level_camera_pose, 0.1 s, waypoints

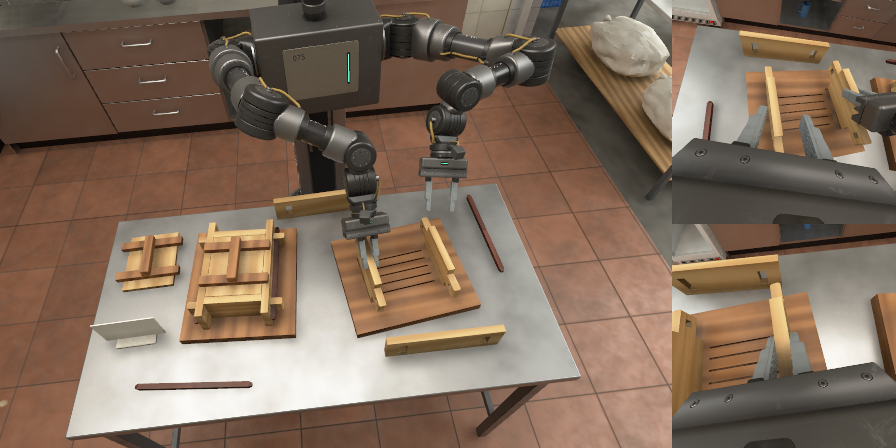R 56 931 572, 11 73 -67, -97 -7 -24, 18. L 232 848 682, -6 71 -70, -100 0 8, 47. Base. Camera 1849, -3 80 60, 100 3 0
R514733393511573433403493476018 L558712420494571430400500508047 B500500500

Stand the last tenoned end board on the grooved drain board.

R514735393511573433403493476000 L558712420495571430400500507047
